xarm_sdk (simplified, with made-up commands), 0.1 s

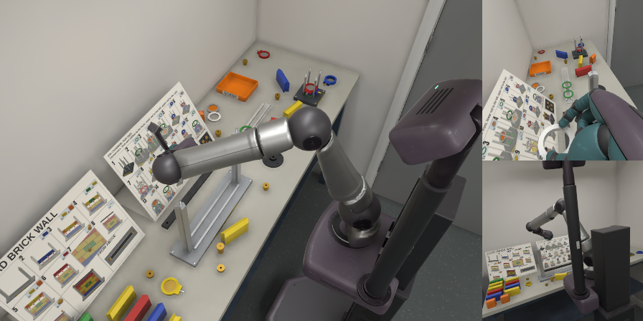R 603 115 325, 68 -20 -70, -34 -94 -6, 23, tips 15 20 125, 15 70 126, 6 45 62, -10 43 55, -22 42 51. Base. Camera 12 743 1258, 33 -56 -76, -86 -51 0
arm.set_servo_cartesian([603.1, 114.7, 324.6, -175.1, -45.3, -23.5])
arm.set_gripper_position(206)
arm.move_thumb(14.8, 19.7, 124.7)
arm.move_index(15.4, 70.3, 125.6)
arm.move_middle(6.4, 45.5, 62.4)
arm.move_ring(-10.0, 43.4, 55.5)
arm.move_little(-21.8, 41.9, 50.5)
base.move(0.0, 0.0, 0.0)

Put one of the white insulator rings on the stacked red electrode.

arm.set_servo_cartesian([606.5, 37.4, 324.9, -174.2, -45.1, -22.6])
arm.set_gripper_position(63)
arm.move_thumb(17.8, 48.7, 115.7)
arm.move_index(19.4, 43.3, 115.6)
arm.move_middle(6.5, 45.1, 62.5)
arm.move_ring(-10.1, 43.0, 55.4)
arm.move_little(-21.1, 41.1, 51.2)
